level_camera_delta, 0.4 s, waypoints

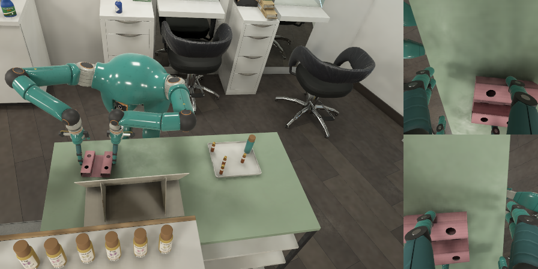R -410 1232 985, 7 99 8, -8 -7 99, 126, tips 0 -75 146, 12 74 147, -12 74 147. L -258 1224 997, -9 99 6, 7 7 -99, 126, tips 0 75 145, 12 -74 147, -12 -74 146. Base. Camera 1265, 10 73 68, 99 -13 0

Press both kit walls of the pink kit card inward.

R506500501t500500501i500499500m500500500 L493500499t500500500i500500500m500500500 B500500500
